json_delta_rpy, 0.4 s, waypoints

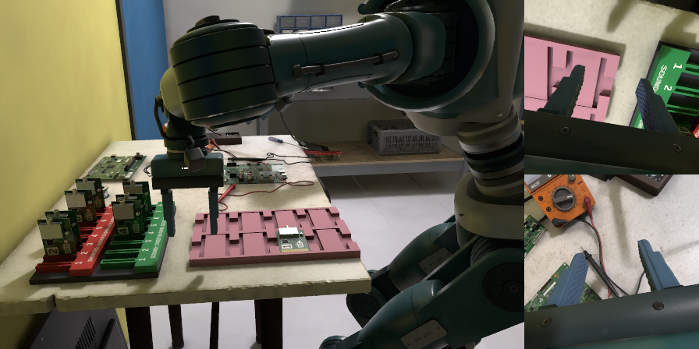R 532 -242 841, 68 -12 -72, -19 -98 -2, 58. L 368 317 784, -4 7 -100, 87 49 0, 59. Base. Camera -43 876 1116, 42 -84 -33, -90 -44 -2

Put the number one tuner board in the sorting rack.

{"right": {"position": {"x": 0.0, "y": -0.1, "z": -0.1}, "rotation": {"roll": 0.1, "pitch": 0.1, "yaw": 0.1}}, "left": {"position": {"x": -86.3, "y": -72.4, "z": -9.6}, "rotation": {"roll": 23.1, "pitch": 12.8, "yaw": 2.9}}, "base": {"forward": 0.0, "left": -0.2, "turn_left": 0.0}}
